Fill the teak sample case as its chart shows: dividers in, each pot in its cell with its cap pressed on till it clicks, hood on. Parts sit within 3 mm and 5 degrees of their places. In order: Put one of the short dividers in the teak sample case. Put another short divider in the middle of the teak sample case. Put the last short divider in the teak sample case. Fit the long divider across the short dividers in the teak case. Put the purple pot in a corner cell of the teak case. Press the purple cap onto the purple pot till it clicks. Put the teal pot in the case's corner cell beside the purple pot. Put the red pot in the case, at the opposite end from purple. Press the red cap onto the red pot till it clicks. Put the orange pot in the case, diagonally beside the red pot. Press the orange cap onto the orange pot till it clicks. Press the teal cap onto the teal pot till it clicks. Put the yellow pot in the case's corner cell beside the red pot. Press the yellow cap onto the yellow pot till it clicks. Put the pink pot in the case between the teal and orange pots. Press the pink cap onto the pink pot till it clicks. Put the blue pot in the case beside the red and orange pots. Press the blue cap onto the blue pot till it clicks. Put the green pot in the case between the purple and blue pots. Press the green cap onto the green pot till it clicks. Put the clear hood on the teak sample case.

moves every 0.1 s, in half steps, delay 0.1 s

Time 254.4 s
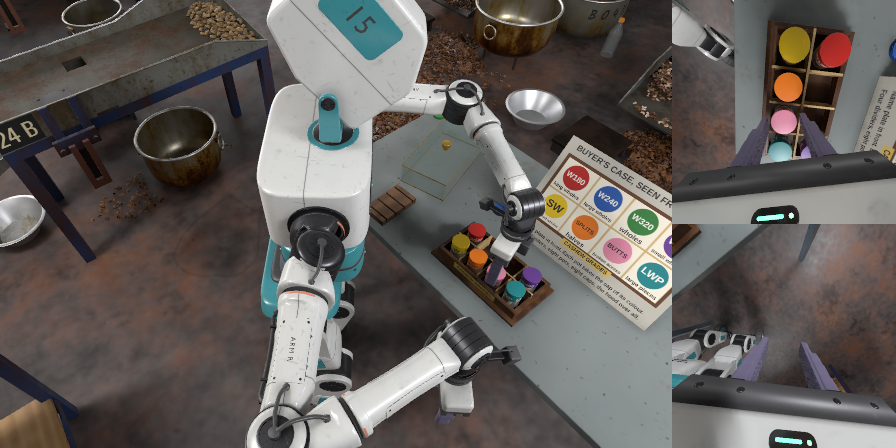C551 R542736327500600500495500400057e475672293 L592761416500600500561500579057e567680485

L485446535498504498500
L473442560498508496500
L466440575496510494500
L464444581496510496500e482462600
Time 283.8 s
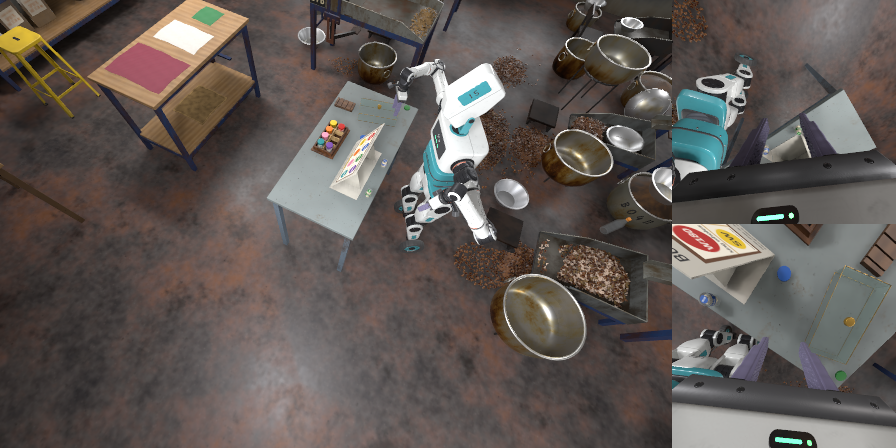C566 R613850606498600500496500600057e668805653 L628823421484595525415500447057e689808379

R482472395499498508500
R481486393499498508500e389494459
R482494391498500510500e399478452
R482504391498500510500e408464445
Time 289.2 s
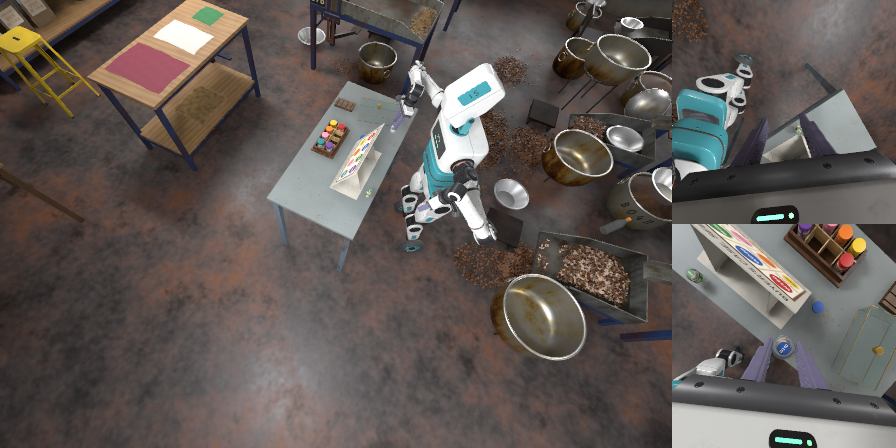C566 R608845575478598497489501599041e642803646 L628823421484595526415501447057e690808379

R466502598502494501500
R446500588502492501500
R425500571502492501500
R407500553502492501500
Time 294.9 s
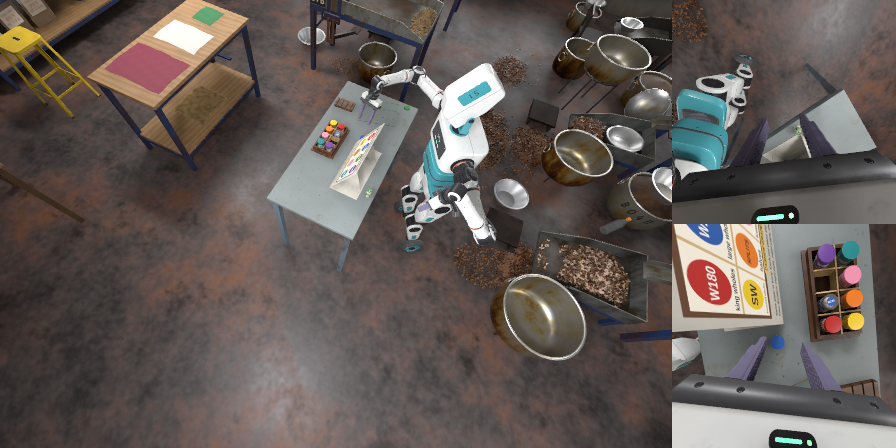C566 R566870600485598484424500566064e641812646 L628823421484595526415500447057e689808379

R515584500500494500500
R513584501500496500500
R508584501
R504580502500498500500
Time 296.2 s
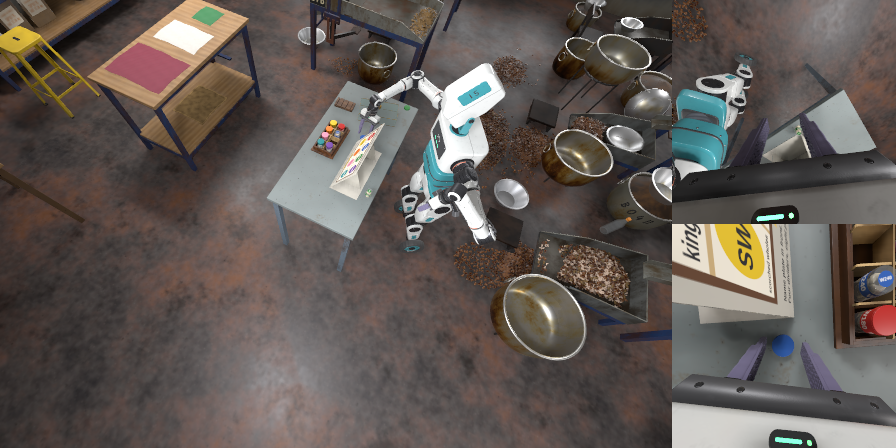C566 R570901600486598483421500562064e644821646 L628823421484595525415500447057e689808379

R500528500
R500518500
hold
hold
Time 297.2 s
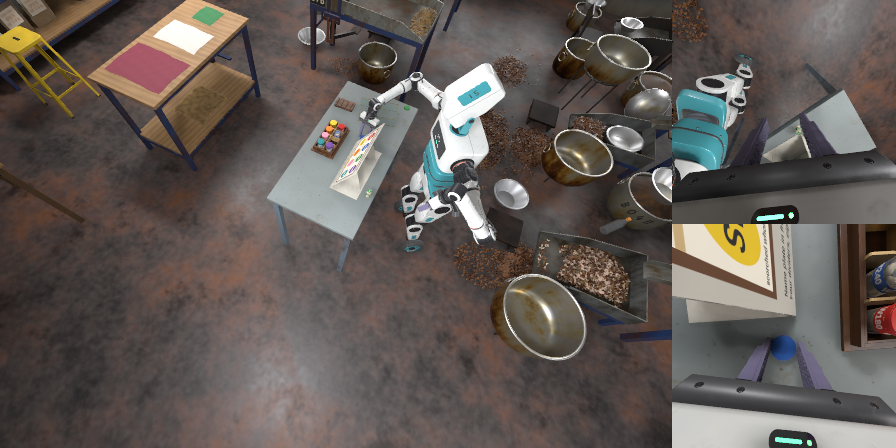C566 R570908600487598483421500562047e643823645 L628823421484595525415500447057e689808379

hold
hold
R500478500
R500454500
R500426500
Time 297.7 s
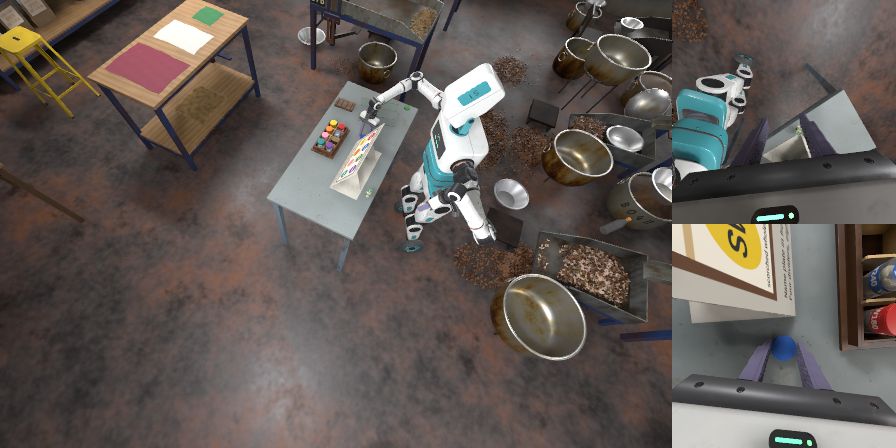C566 R570905600486598483421500562045e644822645 L628823421484595525415500447057e689808379

R497406501500502500500e505466509
R491394501500504500500
R486390498501506498500
R477392497501508498500
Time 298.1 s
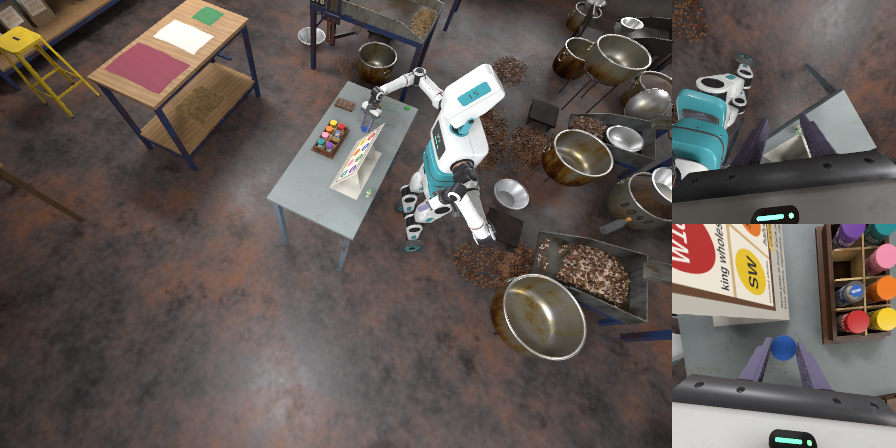C566 R569887600485597483422499563045e645816647 L628823421484595525415500447057e689809379

R467396497501512498500
R449406498500520500500
R432420496500528500500
R418450494500532500500
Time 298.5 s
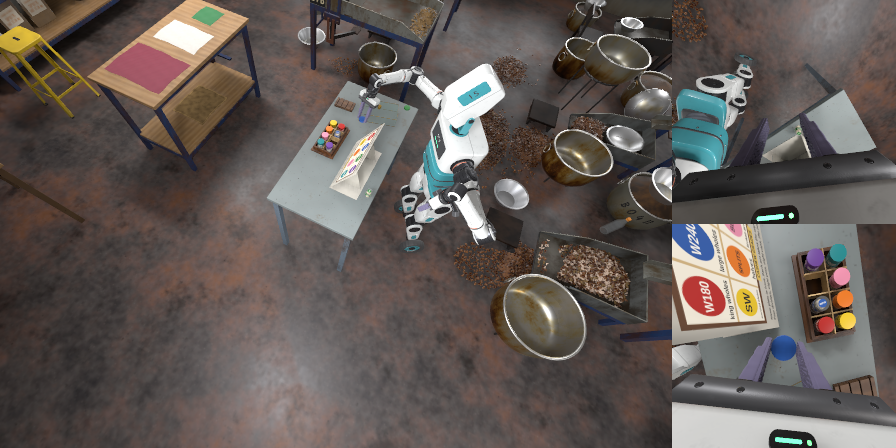C566 R560862599484598485431500573045e638812644 L628823421484595525415500447057e689808379

R407480494500536500500
R405512495502538501500
R411538496501536503500
R427560498501528503500
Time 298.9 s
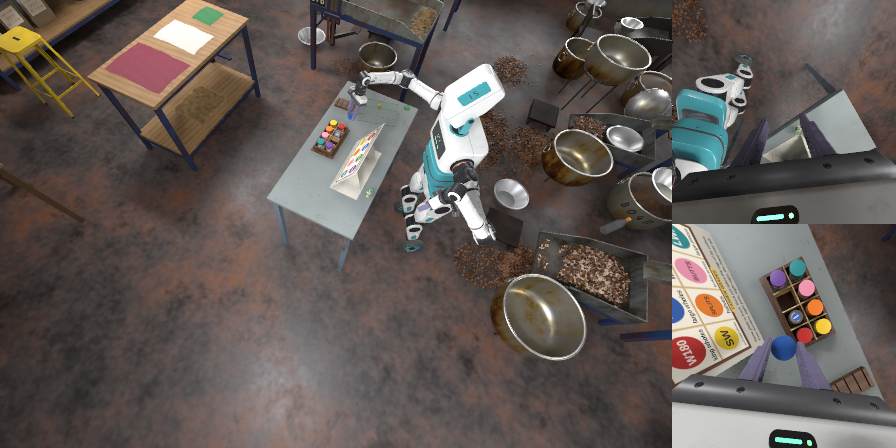C566 R540860598482598489453501588045e622810633 L628823421484595525415500447057e689808379

R446574499501522503500
R466586499501514503500
R480588501501508503500
R489572500
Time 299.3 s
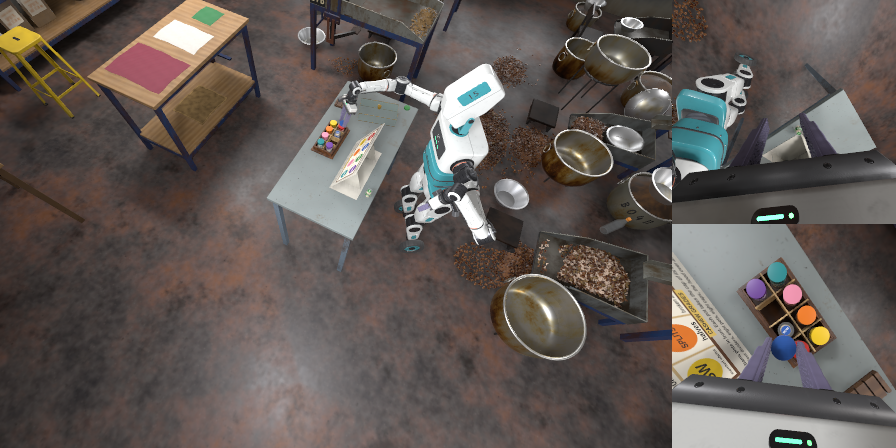C566 R530876597481598492466501594045e615815624 L628823421484595525415500447057e689808379

R496548500
R500524500
R502510501
hold
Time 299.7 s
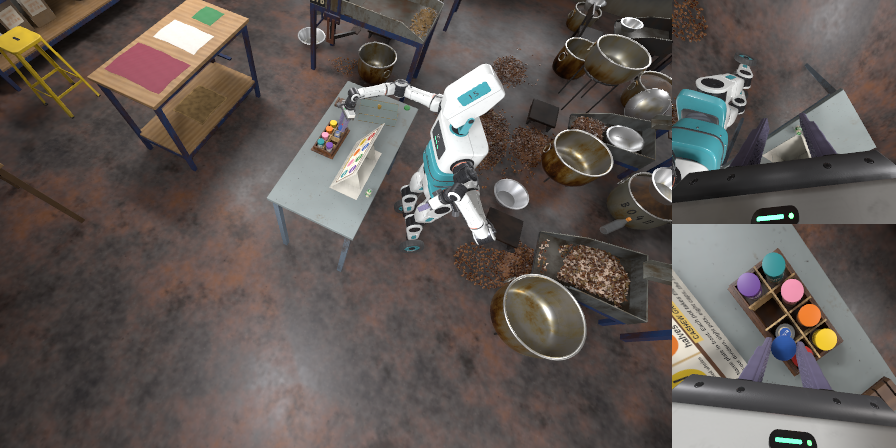C566 R529884597480598492467501594045e615820623 L628823421484595525415500447057e689808379

hold
R483508495
R468518489
R470526488
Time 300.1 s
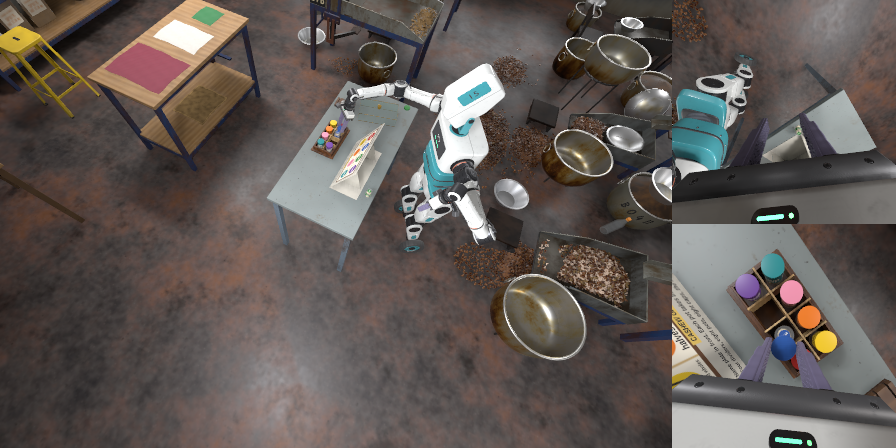C566 R527886597480598492467501594045e614820622 L629823421484595525415500447057e689808379

R481528494
R490526498
R496524498
R500522500
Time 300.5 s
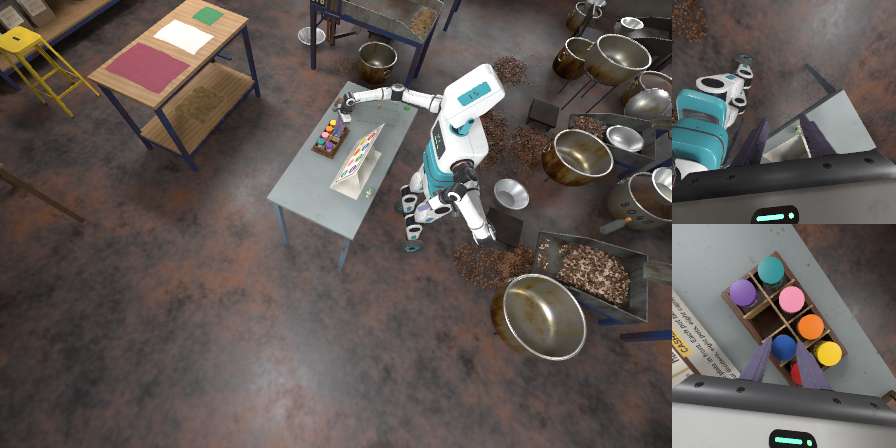C566 R523891595480598492467501594045e610822616 L628823421484595525415500447057e689808379

R500520500
R502518501
R502518501500500500500
hold
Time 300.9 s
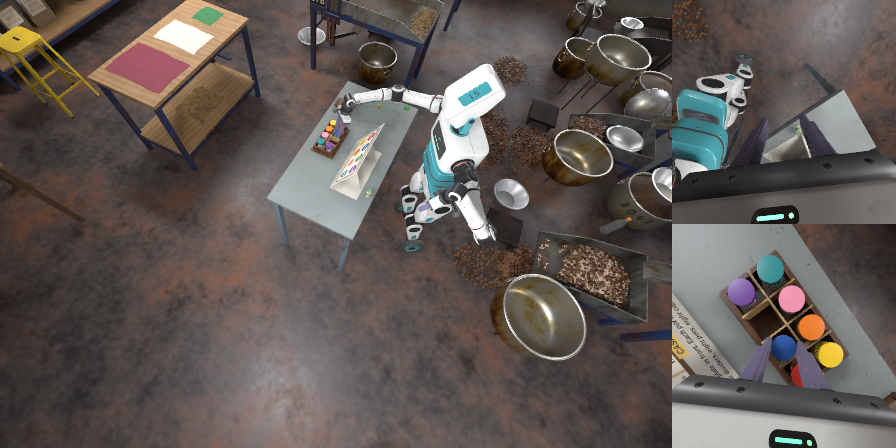C566 R523893595479597492467500594045e610823616 L629823421484595525415500447057e689808379

hold
R502510501
R502502501501500498514
R500500500501500498512
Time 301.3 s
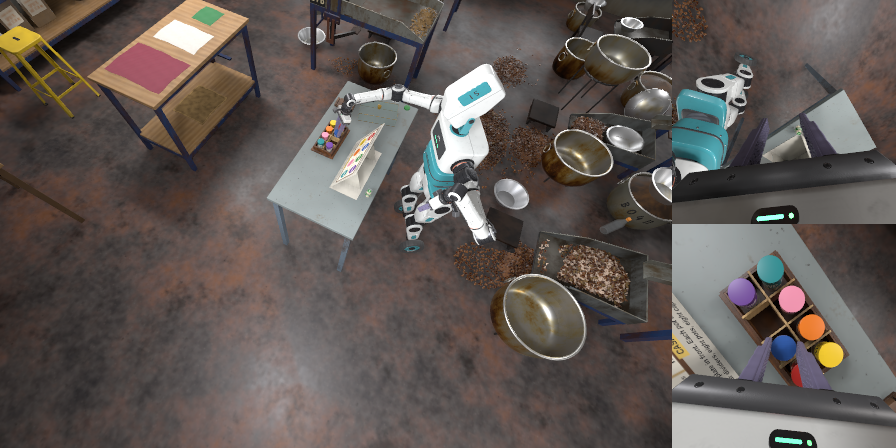C566 R523893595478597492467500594045e611823616 L629823421484595525415500447057e689809379

hold
hold
hold
hold
R500478500
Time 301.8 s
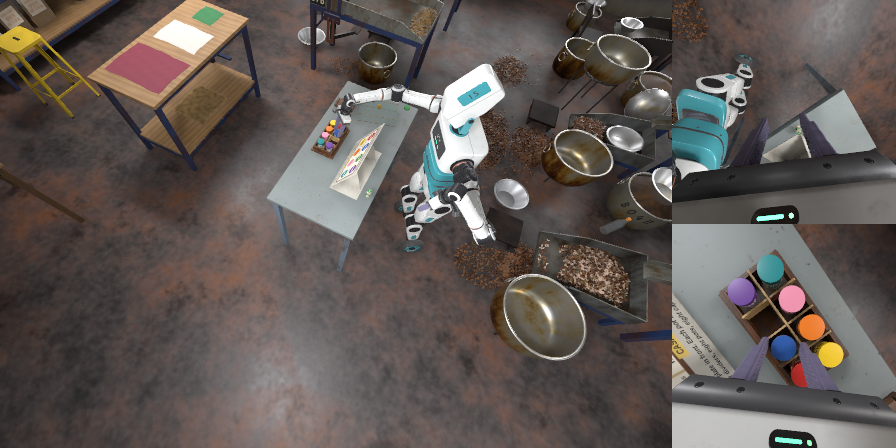C566 R523893595479598493467500594057e611823616 L628823421484595525415500447057e689808379

R500454500
R502428501
R503408499
R502396496
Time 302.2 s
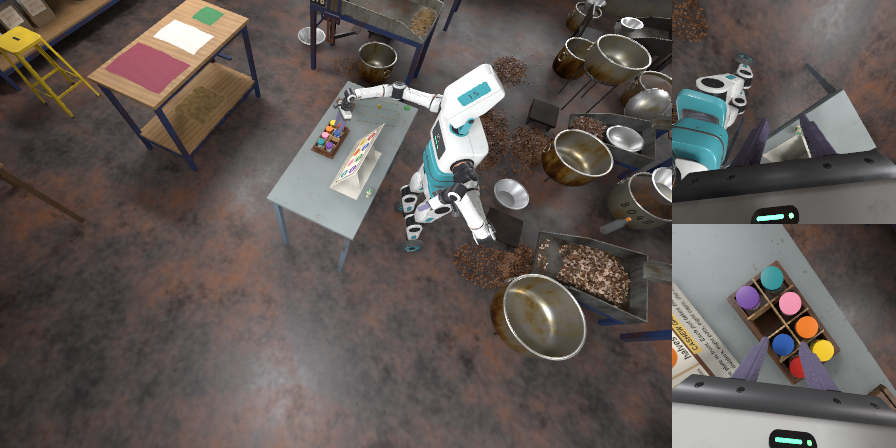C566 R523881595479597493467500594057e611819617 L628823421484595525415500447057e689808379

R504394491
R505394487
R508394482498502499500
R510396476
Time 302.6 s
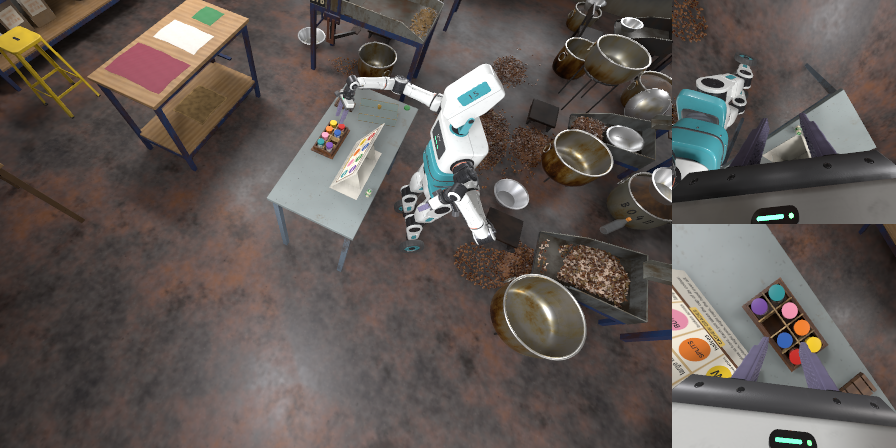C566 R524858593479597492467500594057e610809617 L628823421484595525415500447057e689808379

R515400469501502498503
R519404458
R525412445500504500500
R530426432500506500500
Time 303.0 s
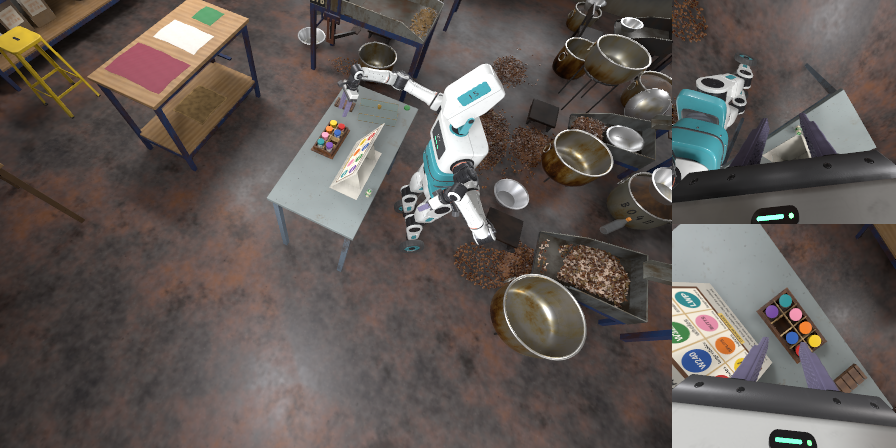C566 R527838587479598493468500595057e608799614 L628823421484595525415500447057e689808379

R535442419
R539464410501504498500
R541484405500506500500
R544496403500506500500e493486480
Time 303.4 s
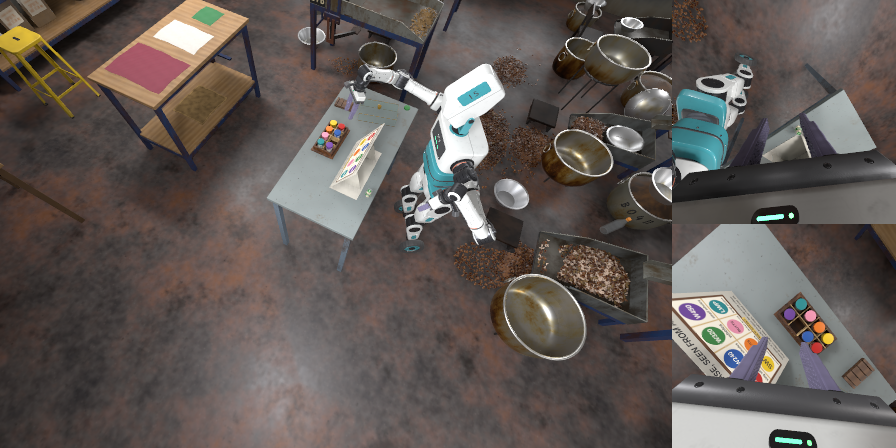C566 R536825567479597494473500596060e607793609 L628823421484595525415500447057e689808379

R545500402499506497500e495472474
R545500402499506497500e489482463
R545500402498504499500e487488458
R543500401498504499500e492476456
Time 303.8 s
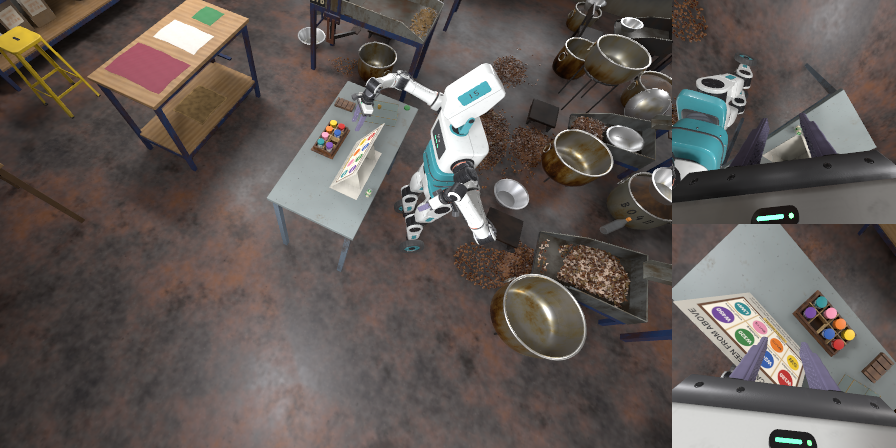C566 R545825546479598495477500597060e605789603 L628823421484595525415500447057e689808379

R543498401500506500500e493472448
R545500402500506500500
R545500402498506499500
R543502401498506499500
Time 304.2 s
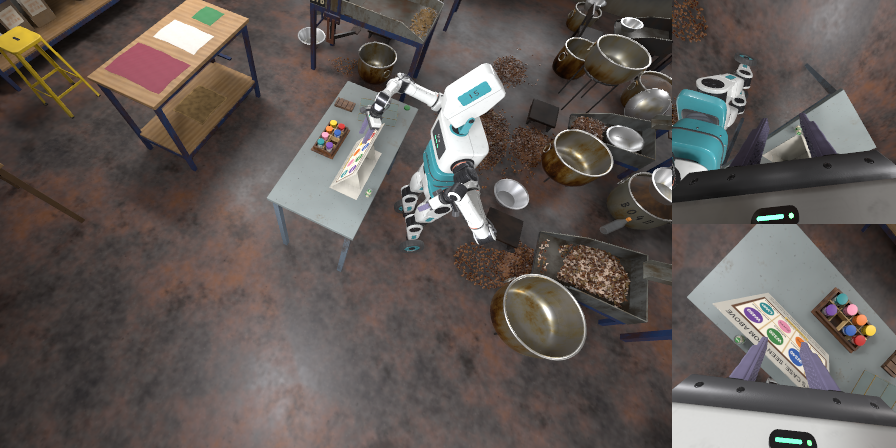C566 R554824527478597496481500598060e603784591 L628823421484595525415500447057e689808379

R543506401
R543522405500504500500
R540540413500506500500
R533562425
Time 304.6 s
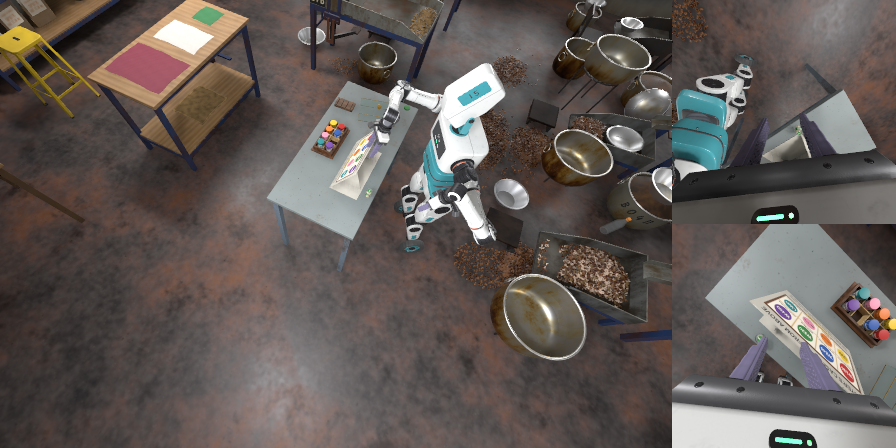C566 R565828503478598497485500599060e602783575 L628823421484595525415500447057e689808379

R526576437498504499500
R520582452
R517582464
R513584473
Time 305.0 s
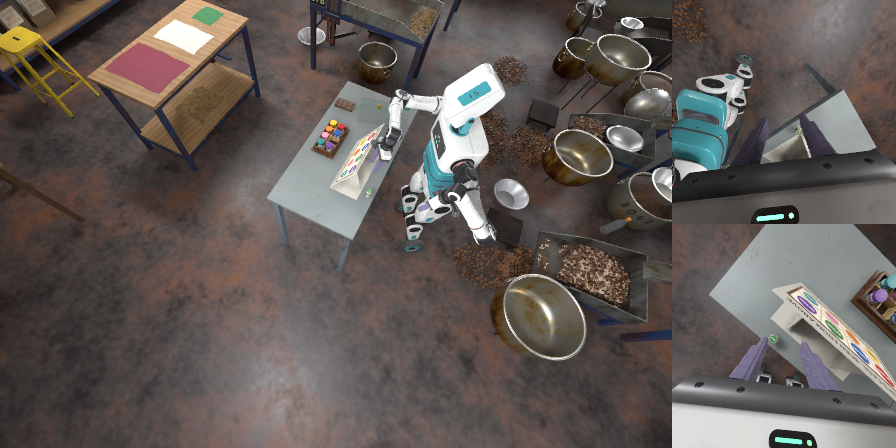C566 R570844490479598497488500599060e601789565 L628823421484595525415500447057e689808379

R509584478500502500500
R507586483
R505586487
R504586491
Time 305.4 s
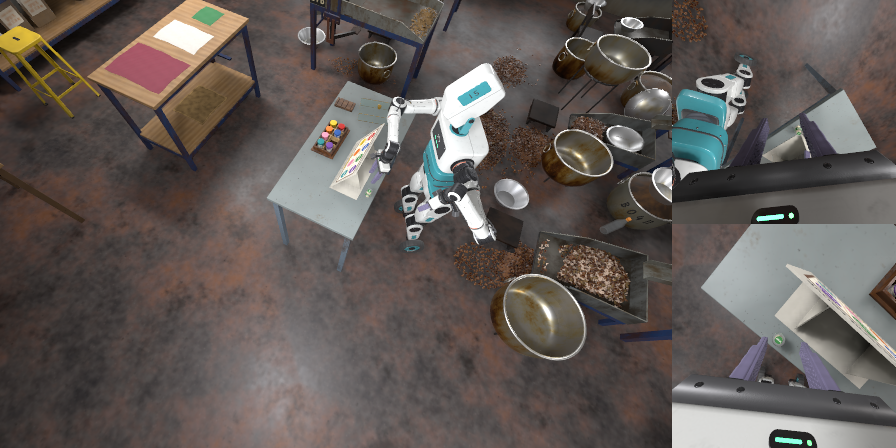C566 R572863486479598498489500599060e600799561 L628823421484595525415500447057e689808379

R503586493
R502586494
R502582496
R500566500
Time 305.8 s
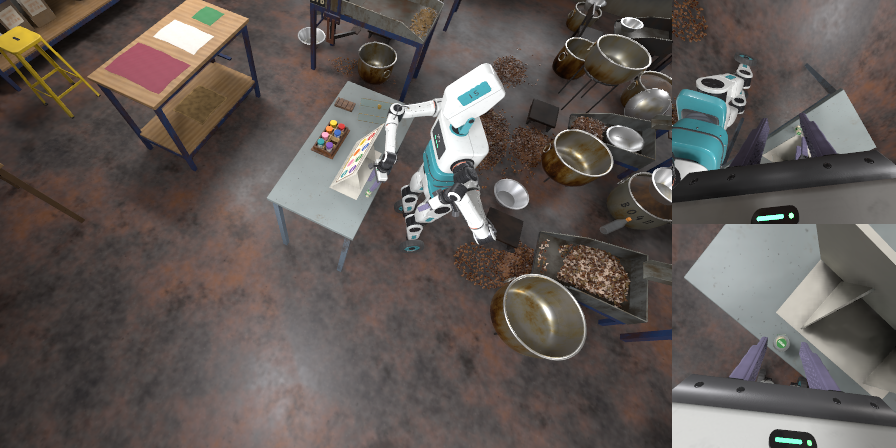C566 R573882484479598498489500599060e600808560 L628823421484595525415500447057e689808379

R500546500
R500522500
hold
hold
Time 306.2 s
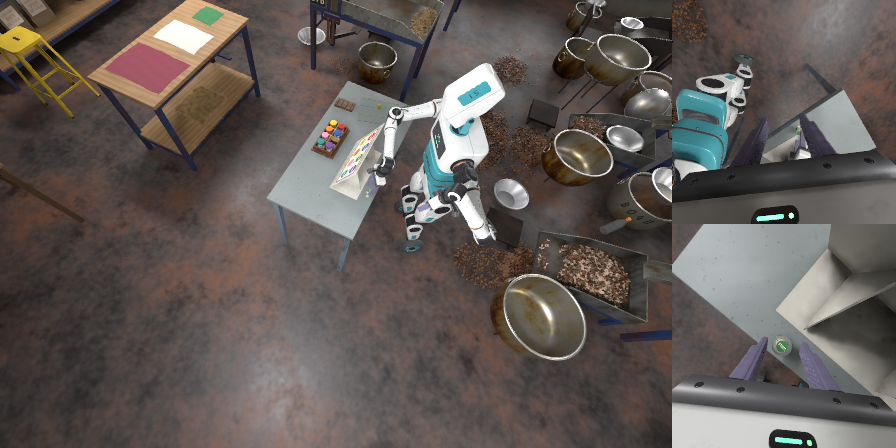C566 R573890484479598498489500599060e600814559 L628823421484595525415500447057e689808379

R501514498
R502528496
R502534496
R501528498
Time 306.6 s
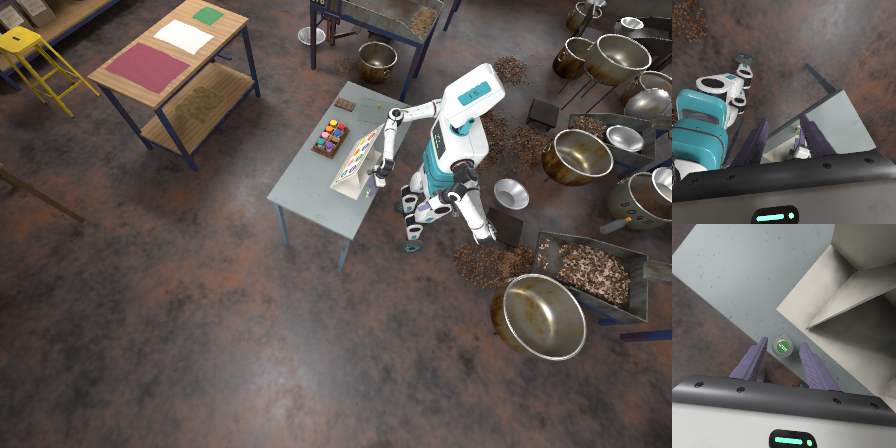C566 R573894484479598498489500599060e600816558 L628823421484595525415500447057e689808379

R500516500
hold
hold
R500500500499500502475
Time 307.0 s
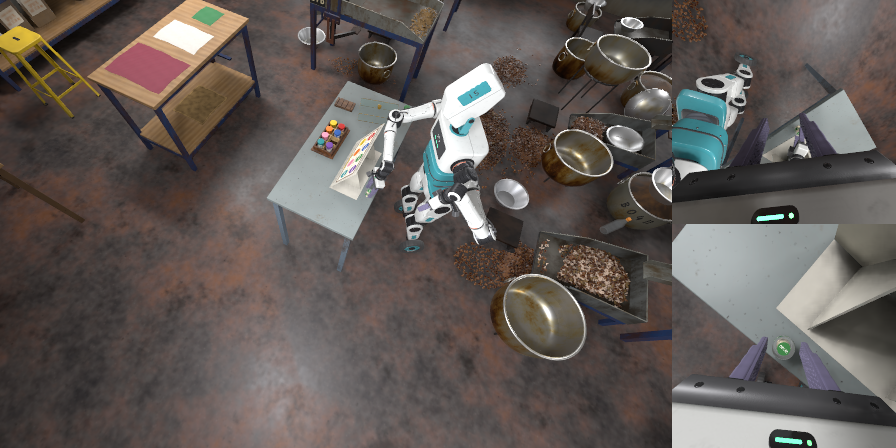C566 R573897484478598498489500599060e601818558 L628823421484595525415500447057e689808379

hold
hold
hold
hold
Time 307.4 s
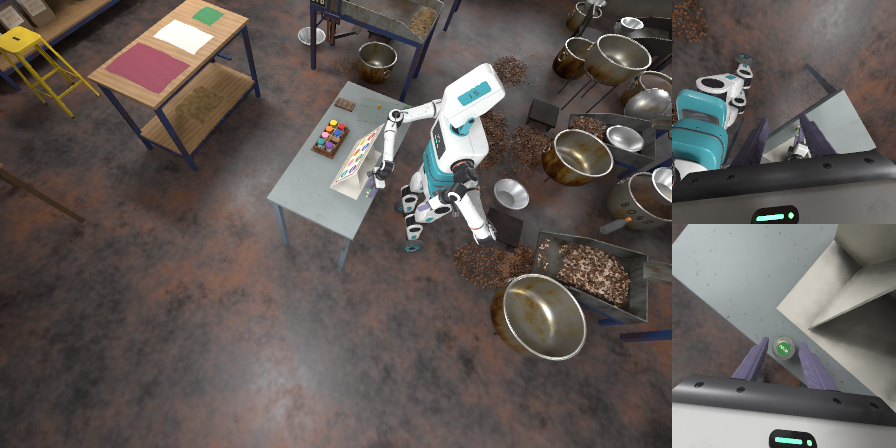C566 R573897484478597497489500599045e601818558 L628823421484595525415500447057e689808379

hold
hold
R500500500500500500494
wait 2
R500480500
R500456500
R499430502
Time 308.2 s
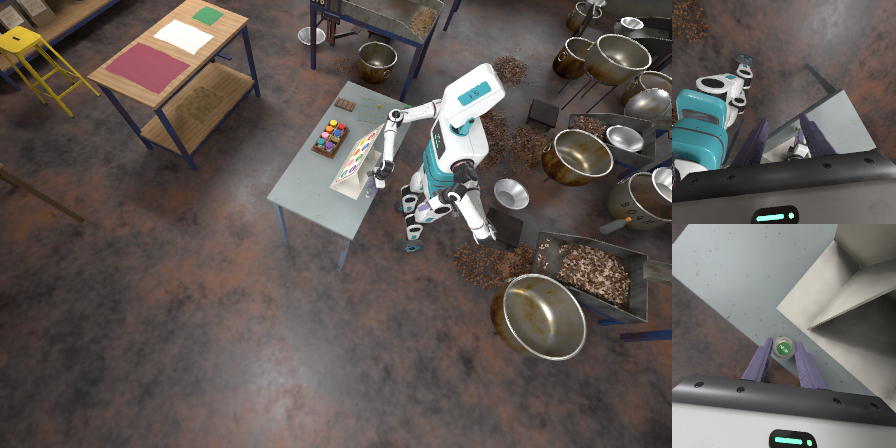C566 R573896484478597497489500599041e601817558 L628823421484595525415500447057e689808379

R502410501
R499398502
R498394504
R495394507
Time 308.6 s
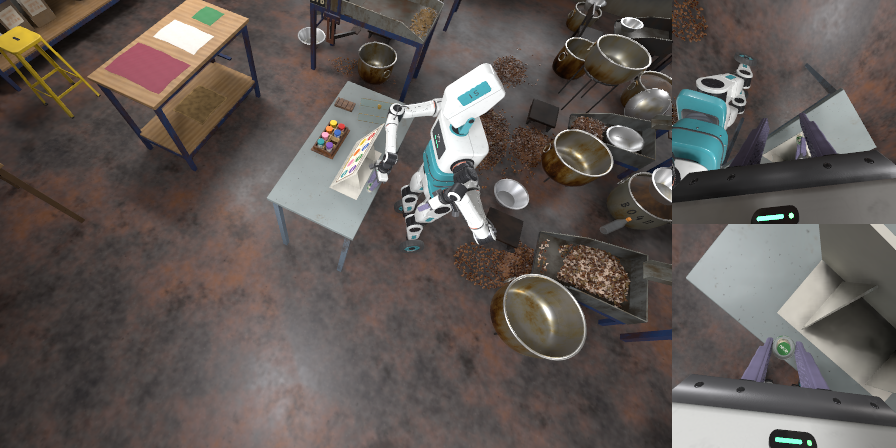C566 R573877484478597497489500599041e600807560 L628823421484595525415500447057e689808379

R494394508
R494394510
R493394512
R491396518
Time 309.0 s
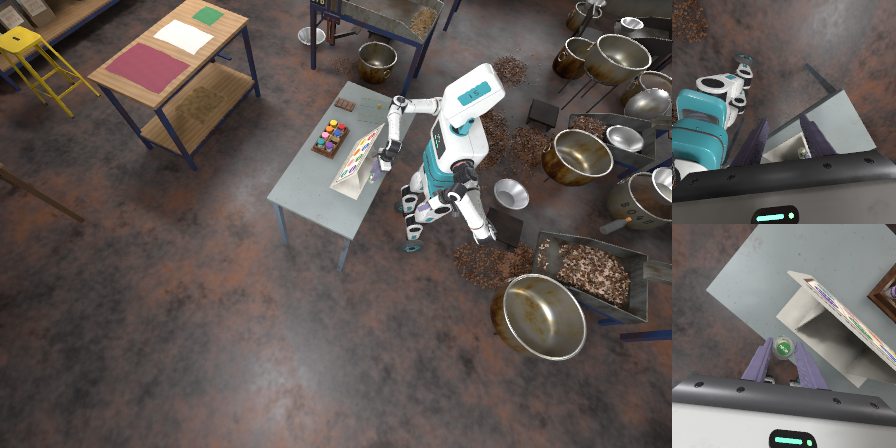C566 R572857485478597497489500599041e600795561 L628823421484595525415500447057e689808379

R489396521501498498500
R485398526
R480400533500498500500
R476406542
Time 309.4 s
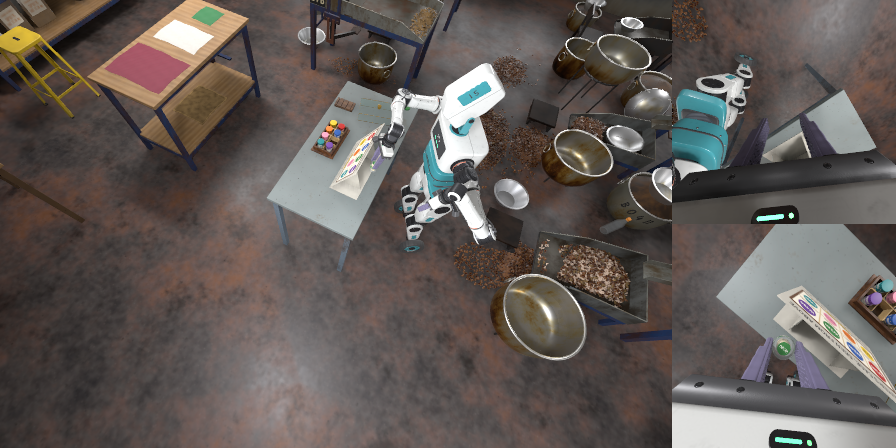C566 R570834489479598497488500599041e603784562 L628823421484595525415500447057e689808379

R471414551500496500500e518448525
R463430565e516454535
R455444577499496502500
R450468585500494500500
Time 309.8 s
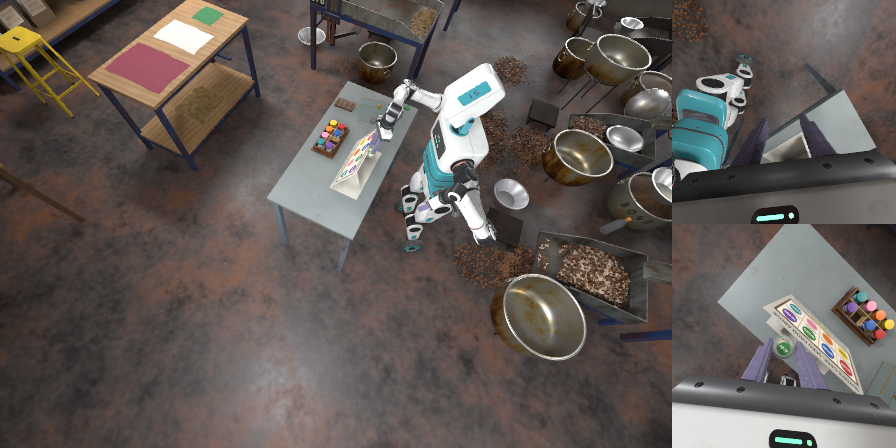C566 R563812501479598496486501599041e606774568 L628823421484595525415500447057e689808379

R446486590502494501500
R445498592502494501500
R447500591500494500500
R447502593500494500500
